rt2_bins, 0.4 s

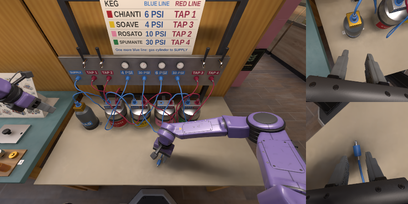R 333 -40 57, -22 11 -97, 46 89 -1, 38. L 456 478 329, 31 -15 -94, -42 -91 1, 38. Base. Head 1 48. Camera 129 1 739, 67 1 -74, 1 -100 0

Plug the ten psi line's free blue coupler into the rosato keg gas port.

0 124 130 108 128 126 126 151 128 128 128 128 128 128 151 128 128 128 128 128
